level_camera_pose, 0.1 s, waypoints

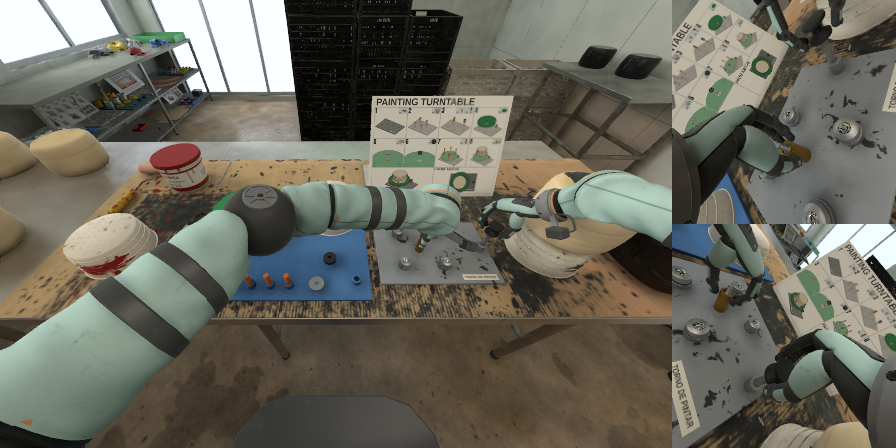R 381 414 357, -1 100 0, -47 -1 88, 34, tips 12 15 105, 21 61 106, 5 61 105. L 224 451 354, -2 100 -2, -47 -3 -88, 21, tips 12 -22 105, 21 -54 105, 5 -58 106. Base. Head 0 40. Camera 1363, 0 74 67, 100 0 0
R595603339499600500453499588034t500500500i500500500m500500500 L556613338498600498453497412021t500500500i500500500m500500500 B500500500 E500500

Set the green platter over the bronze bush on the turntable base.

R593597340499600500453499588071t501480500i499522499m500521500 L552607339498600498452497412058t501520500i500477500m500479500 E496499
